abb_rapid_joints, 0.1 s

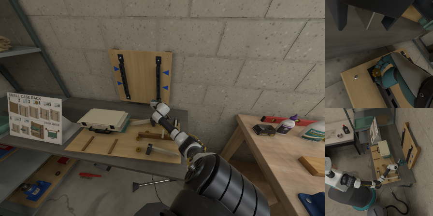R joints 20 40 69 2 -27 -81, 569 -667 122, 48 -88 0, 72 40 -56, 19, tips 9 30 123, 25 65 125, 5 63 124, -10 43 56, -22 42 51. Torso joints 366. Base. Head -51 36. Camera 59 -75 632, 49 -63 -60, -78 -63 2
MoveAbsJ [20.5,39.5,68.6,2.1,-27.1,-81.2], vmax, fine, tool0;
g_MoveTo 18.7;
Set_thumb [8.9,30.1,123.3];
Set_index [24.7,64.8,125.1];
Set_middle [4.5,62.7,124.0];
Set_ring [-10.5,42.7,55.9];
Set_little [-22.0,41.6,50.8];
Set_torso [365.7];
Set_base [0.0,0.0,0.0];
Set_head [-51.3,35.5];

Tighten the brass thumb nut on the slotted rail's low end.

MoveAbsJ [20.3,39.5,68.4,1.7,-26.6,-80.5], vmax, fine, tool0;
g_MoveTo 3.2;
Set_thumb [22.0,54.3,115.3];
Set_index [21.8,51.6,121.2];
Set_middle [5.4,53.5,120.7];
Set_ring [-10.7,43.0,55.8];
Set_little [-21.4,41.3,51.4];
Set_head [-51.2,35.5];
